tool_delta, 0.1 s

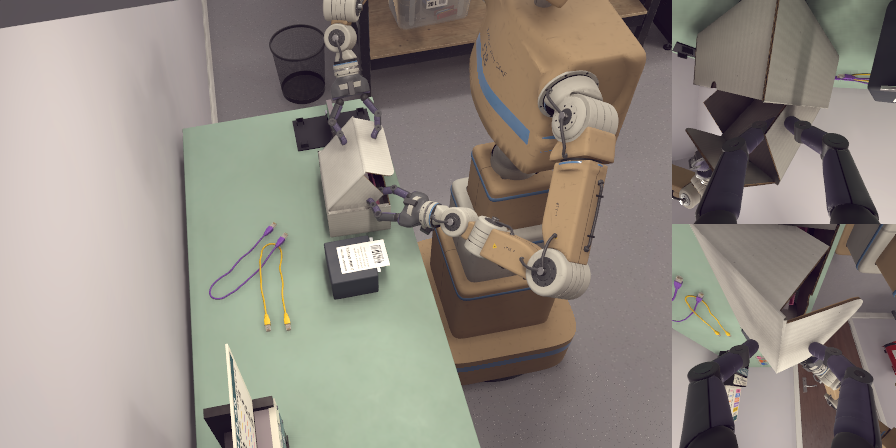R -20 1152 1136, 14 76 -63, 98 -3 18, 58, tips 0 -38 146, 0 37 146. L 11 1233 1003, -79 28 55, -51 20 -84, 1, tips 0 8 146, 0 -9 147. Base. Camera 1354, -5 80 60, 100 7 0

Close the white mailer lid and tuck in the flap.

R512490513504500496501t500500500i500500501 L499500499501500500499t500494498i500517491 B500500500
